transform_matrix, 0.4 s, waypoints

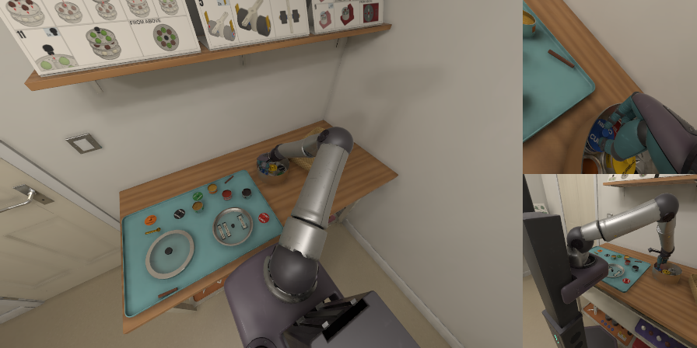R 613 -225 922, 0 0 -100, 96 30 0, 9, tips 15 27 125, 16 57 126, 7 45 63, -10 43 56, -22 41 51. Base. Camera 10 115 1705, 56 -31 -77, -48 -88 0
matrix: -0.296 0.955 -0.001 0.613 0.955 0.296 -0.001 -0.225 0.000 -0.001 -1.000 0.922; gripper: 0.009; thumb: 0.015 0.027 0.125; index: 0.016 0.057 0.126; middle: 0.007 0.045 0.063; ring: -0.010 0.043 0.056; little: -0.022 0.041 0.051
base: 0.000 0.000 0.000

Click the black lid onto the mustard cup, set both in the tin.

matrix: -0.296 0.955 -0.002 0.613 0.955 0.296 -0.001 -0.225 0.000 -0.002 -1.000 0.922; gripper: 0.016; thumb: 0.015 0.025 0.124; index: 0.015 0.069 0.125; middle: 0.007 0.044 0.069; ring: -0.010 0.041 0.062; little: -0.022 0.040 0.057
